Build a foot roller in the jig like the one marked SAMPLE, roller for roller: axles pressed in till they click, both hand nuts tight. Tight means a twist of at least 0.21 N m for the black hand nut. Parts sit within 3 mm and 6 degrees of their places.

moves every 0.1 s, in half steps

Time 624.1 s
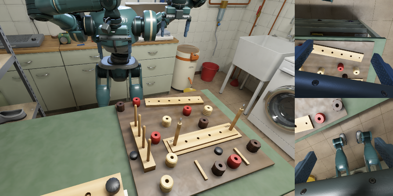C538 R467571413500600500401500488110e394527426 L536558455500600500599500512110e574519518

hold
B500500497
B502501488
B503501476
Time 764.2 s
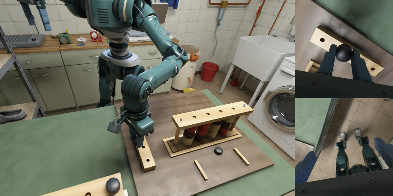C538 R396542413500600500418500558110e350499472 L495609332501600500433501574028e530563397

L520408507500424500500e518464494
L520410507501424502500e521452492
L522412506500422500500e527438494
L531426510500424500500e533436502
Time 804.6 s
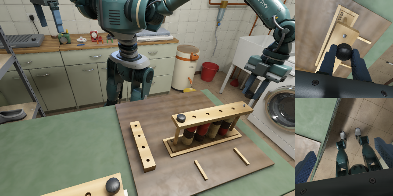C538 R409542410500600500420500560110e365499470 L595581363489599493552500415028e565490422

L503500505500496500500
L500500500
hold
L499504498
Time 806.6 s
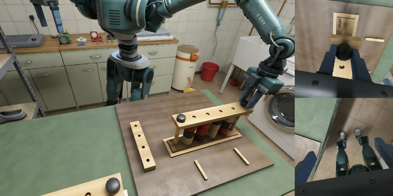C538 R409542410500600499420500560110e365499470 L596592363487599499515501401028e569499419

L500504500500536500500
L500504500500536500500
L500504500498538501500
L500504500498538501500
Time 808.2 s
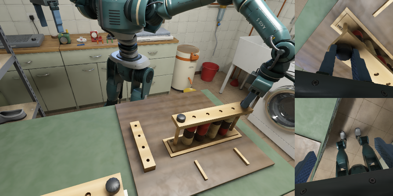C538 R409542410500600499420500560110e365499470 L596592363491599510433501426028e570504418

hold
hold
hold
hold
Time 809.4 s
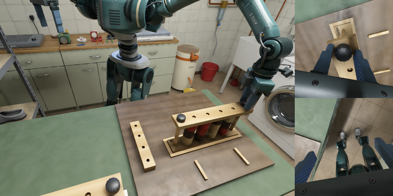C538 R409542410500600500420500560110e365499470 L596592363502600501490501401039e567496419

L500500500500402500500
L500500500500402500500
L500500500500402500500
L500500500500404500500e485494481
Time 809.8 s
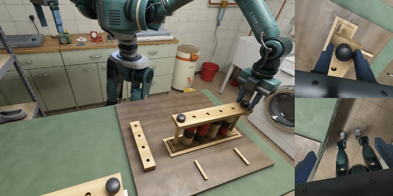C538 R409542410500600500420500560110e365499470 L596592363501600501557500418039e562493414

L500500500500406500500
L500500500500406500500
L499500498500408500500
L499500498500420500485
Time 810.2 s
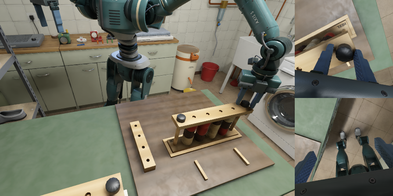C538 R409542410500600499420500560110e365499470 L596592363501600501596499471039e558492410

L500502500500464500500
L501502502500514500500
L500502500500562500500
L500502500500594500500
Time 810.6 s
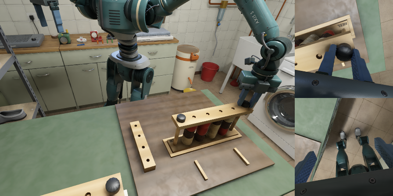C538 R409542410500600499420500560110e365499470 L596592363502600501595499470029e558492409

L500502500501608502500
L500502500501608502500e529512530
L501502502500608500500
L501502502500608500500
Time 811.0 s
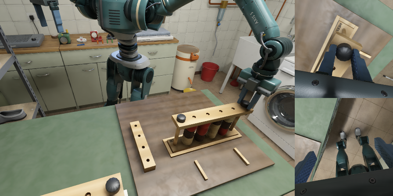C538 R409542410500600500420500560110e365499470 L596593363501600501546500411029e564494415

L502502499500606500500
L502500499501608502500
L502500499500608500500
L502500499500608500500
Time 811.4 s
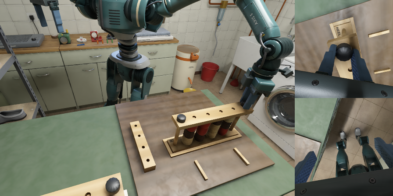C538 R409542410500600500420500560110e365499470 L596593363501600501471501404029e568497419

L502500499500608500500
L502500499500608500500
L502500499500608500500
L500500500500608500500e518522520
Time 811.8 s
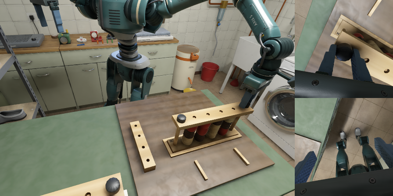C538 R409542410500600500420500560110e365499470 L596593363501600501413501452029e571500423

L500500500500610500500
L499500498500608500500
L499500498500610500500
L499500498498608501500
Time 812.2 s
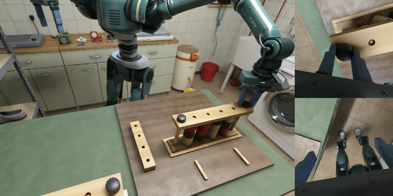C538 R409542410500600499420500560110e365499470 L596593363501600502404501528029e574504426

L497500499498606501500
L497500499500610500500
L496500498500610500500
L496500498501610502500
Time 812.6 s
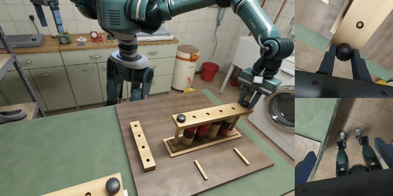C538 R410542410500600499420500560110e365499470 L597593363502600501451500587029e576507428

L496500498501606502500
L497500499501606502500
L497500499501608502500e509520511
L497500499501608502500
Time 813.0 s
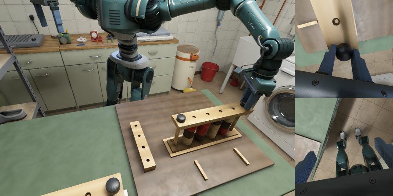C538 R409542410500600500420500560110e365499470 L597593363502600501526499597029e577510430

L498500501501600502500
L498500501500584500500
L498500501500552500500
hold
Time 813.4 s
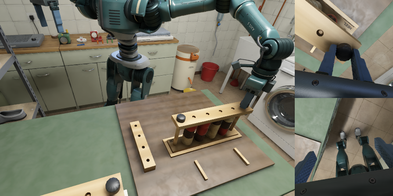C538 R409542410500600500420500560110e365499470 L596593363501600501575499567029e578513431

hold
hold
L498500501502486499510
L498500501502466499500
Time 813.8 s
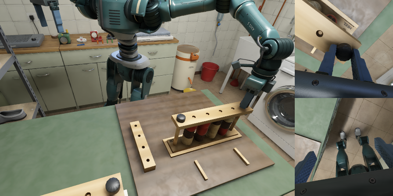C538 R409542410500600500420500560110e365499470 L596593363501600501573498568029e578512431

L500500500500432500500
L502498499500402500500
L500498500500390500500e495490496
L500500500500392500500
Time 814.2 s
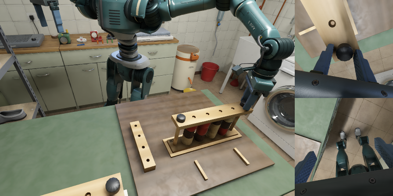C538 R409542410500600499420500560110e365499470 L596593363501600501521498598039e577510430

L500500500500392500500
L500500500500392500500
L500500500499392498500
L500500500499394498500
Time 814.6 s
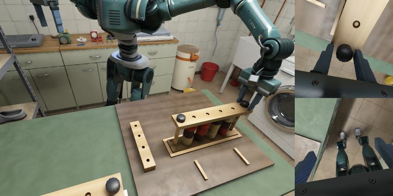C538 R409542410500600499420500560110e365499470 L596593363501600501446500584039e576507428

L500500500500392500500e493488492
L500500500500392500500
L500500500500392500500
L500500500500392500500
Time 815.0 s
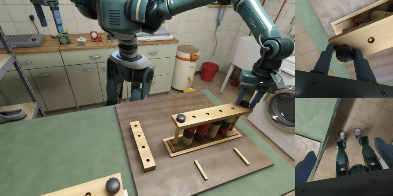C538 R409542410500600499420500560110e365499470 L596593363501600501403501523039e574504426

L499500498499392498500
L500500500499392498500
L498500501500392500500e490486490
L500500500500392500500
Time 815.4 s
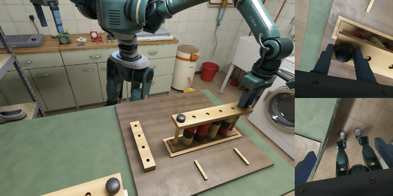C538 R409542410500600500420500560110e365499470 L596593363501600501414502448039e571500423

L500500500500390500500
L500500500500392500500
L500500500500392500500
L500500500500392500500
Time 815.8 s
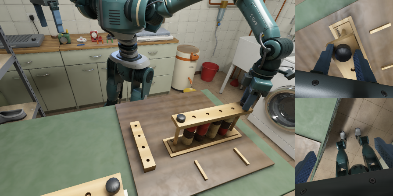C538 R409542410500600500420500560110e365499470 L596593363501600501475501403039e568497419

L502500499499392498500
L500500500500392500500
L500500500500394500500e482490480
L500500500500392500500
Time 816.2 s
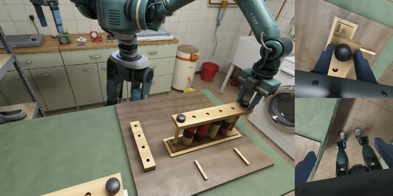C538 R409542410500600500420500560110e365499470 L596593363501600501550500414039e564494415

L500500500500392500500
L500500500500394500500
L500500500500402500500
L499500498500418500485
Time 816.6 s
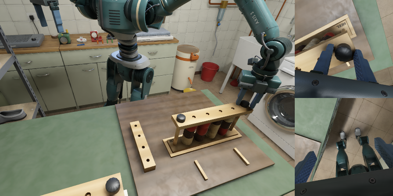C538 R409542410500600499420500560110e365499470 L596593363501600501596499472039e559492410

L500500500500466500500
L500502500500516500500
L501502502500566500500e521506520
L501502502500598500500
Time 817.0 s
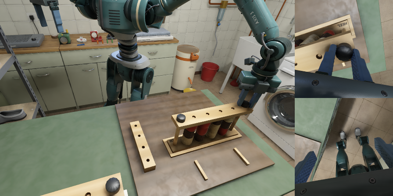C538 R409542410500600500420500560110e365499470 L596593363501600501595499469029e559492410

L501502502500612500500
L503502501500616500500
L503502501500614500500
L503500501500614500500
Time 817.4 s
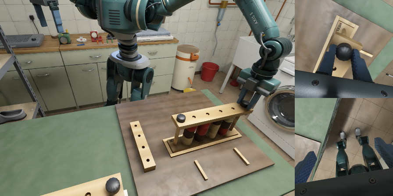C538 R409542410500600500420500560110e365499470 L596593363501600501542500409029e564494416

L504500500500614500500
L504500500500616500500
L503500498500614500500
L503500498500614500500e521520525
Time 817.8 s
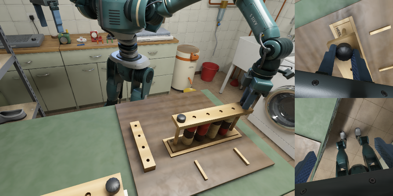C538 R409542410500600500420500560110e365499470 L596593363501600501462501408029e568498420

L502500499500614500500
L502500499498614501500
L502500499498616501500
L502500499498616501500
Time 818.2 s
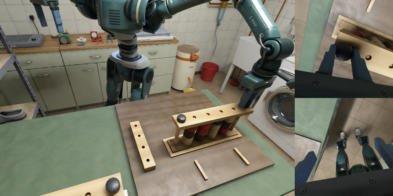C538 R409542410500600499420500560110e365499470 L596593363501600501406501465029e572502424

L499500498498614501500
L499500498500614500500
L499500498500616500500
L497500499498616501500
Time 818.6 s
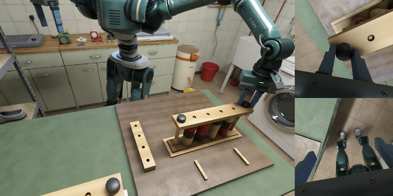C538 R410542410500600499420500560110e365499470 L597593363501600502410500544029e574505427

L496500498498616501500
L496500498498616501500e512522514
L496500498500616500500
L496500498500614500500
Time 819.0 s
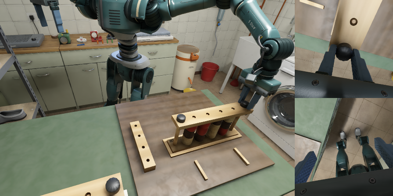C538 R410542410500600499420500560110e365499470 L597593363502600501472500596029e577509429

L497500499501616502500
L496500500501614502500
L496500500501616502500
L496500500501614502500
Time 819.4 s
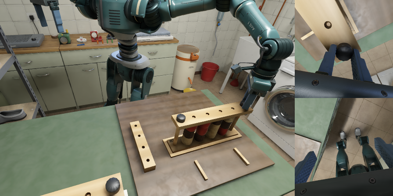C538 R409542410500600500420500560110e365499470 L596593363501600500551499586029e578511431

L498500501503604501500
L498500501503584501500e505516504
L498500501500550500500
L500498500500520500500
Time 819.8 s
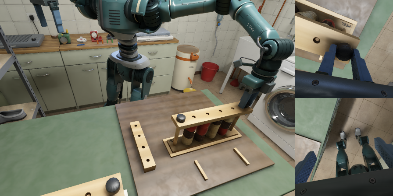C538 R409542410500600500420500560110e365499470 L596593363501600501591499542029e579514432

hold
hold
L501498502500484500510
L501498502500464500500
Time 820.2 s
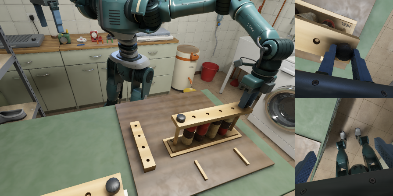C538 R409542410500600500420500560110e365499470 L596593363501600501590499543032e579514432

L500500500500432500500
L499500498500404500500
L500500500500388500500
L500500500500386500500e495488496
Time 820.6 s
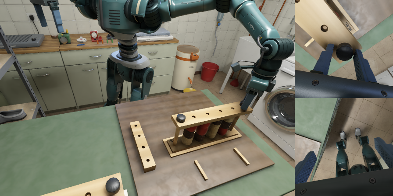C538 R409542410500600500420500560110e365499470 L596593363501600501549499587039e578511430

L498500501500384500500
L497500499500384500500
L500500500500384500500
L500500500500384500500
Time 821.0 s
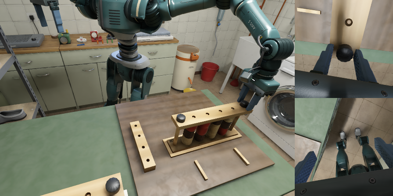C538 R409542410500600500420500560110e365499470 L596593363501600501469499595039e576508429

L500500500499384498500e494488494
L500500500500386500500
L500500500500386500500
L502500499500386500500
